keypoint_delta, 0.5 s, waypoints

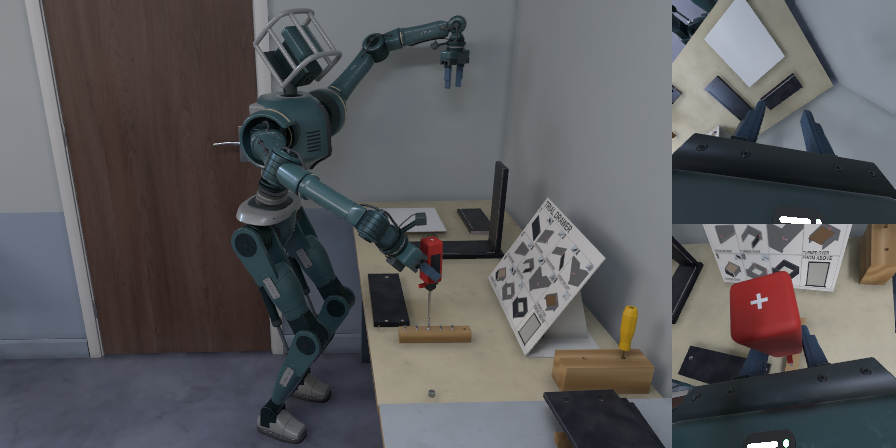R 222 635 1304, 68 68 27, 37 0 -93, 42. L 426 323 2220, -1 100 0, 76 0 64, 50. Base. Camera 829, 0 36 93, 100 1 0

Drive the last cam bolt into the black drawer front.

R500503500503501490496501508 L500500499 B500500500
